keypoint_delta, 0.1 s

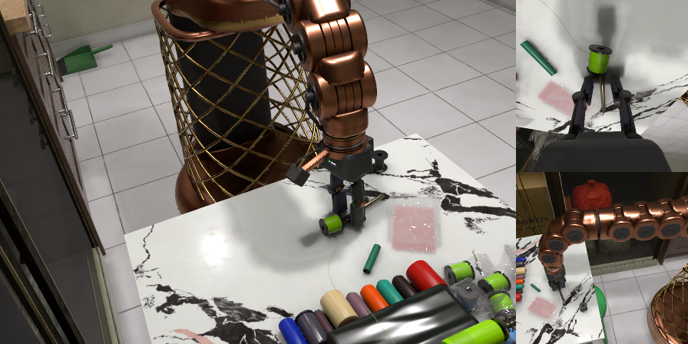R 88 597 647, 4 100 -5, -59 7 81, 30. Camera 1281, -7 61 79, 99 11 0

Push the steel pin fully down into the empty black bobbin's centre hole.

R499504501501500499501500499
